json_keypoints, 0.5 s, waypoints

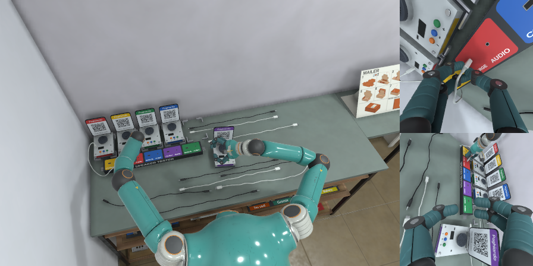R 496 -29 245, 45 70 -55, 77 1 64, 25, tips 0 -22 130, 12 20 131, -12 20 131. L 669 402 66, 17 37 -91, -78 -52 -36, 0, tips 0 5 144, 12 -11 147, -12 2 144. Base. Camera -212 183 1388, 58 -12 -80, -22 -97 -1
{"right": {"points": [442.1, -113.0, 310.8, 478.6, -29.1, 230.0, 513.3, -28.4, 259.0], "thumb": [0.0, -22.0, 129.7], "index": [11.5, 20.5, 130.6], "middle": [-11.5, 20.1, 130.9]}, "left": {"points": [649.2, 357.8, 175.5, 661.7, 397.1, 62.3, 677.2, 407.5, 69.4], "thumb": [0.0, 4.7, 143.8], "index": [11.5, -11.2, 147.0], "middle": [-11.5, 2.0, 143.7]}, "base": [0.0, 0.0, 0.000]}

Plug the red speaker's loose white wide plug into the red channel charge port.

{"right": {"points": [441.7, -113.3, 310.7, 478.3, -29.4, 230.0, 512.9, -28.7, 258.9], "thumb": [0.0, -21.9, 129.7], "index": [11.5, 20.1, 130.4], "middle": [-11.5, 20.2, 130.8]}, "left": {"points": [648.3, 358.0, 172.6, 660.9, 397.3, 59.5, 676.4, 407.7, 66.6], "thumb": [0.0, -2.4, 137.3], "index": [11.5, -0.7, 141.0], "middle": [-11.5, 1.0, 141.7]}}
